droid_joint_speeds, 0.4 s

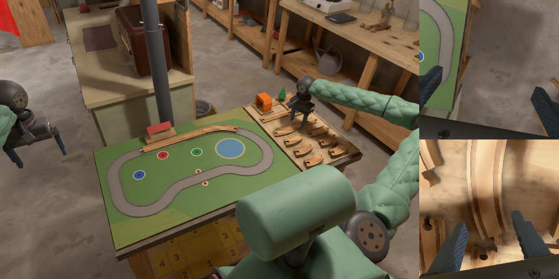R joints 119 73 -123 99 97 -84 94, 723 -586 45, 0 0 -100, 94 33 0, 54. L joints 139 70 -110 107 113 -110 38, 618 483 363, 0 0 -100, -1 100 0, 110. Torso joints 445. Base. Camera -121 265 965, 67 -29 -68, -41 -91 -2

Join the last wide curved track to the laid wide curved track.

[-0.08, 0.00, 0.00, 0.00, -0.03, 0.07, 0.00, 0.51, 0.00, 0.00, 0.00, 0.00, 0.00, 0.00, 0.00, 0.00, 0.000, 0.000, 0.000, 0.000]
